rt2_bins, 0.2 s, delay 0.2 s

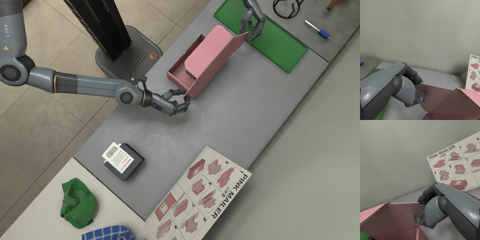R 640 -130 180, 25 85 -46, 96 -28 0, 15, tips 17 31 124, 25 63 124, 6 63 125, -13 40 67. L 670 213 181, 20 -77 -61, -97 -24 0, 12, tips 17 -33 124, 25 -61 125, 6 -61 125, -13 -40 67. Base. Camera 755 -300 1011, -8 11 -99, 77 64 1

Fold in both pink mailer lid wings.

0 128 128 128 128 128 128 239 128 131 128 128 126 128 128 128 128 128 128 128 128 128 128 128 128 128 255 128 128 128 129 128 128 128 127 128 128 128 128 128 128 128
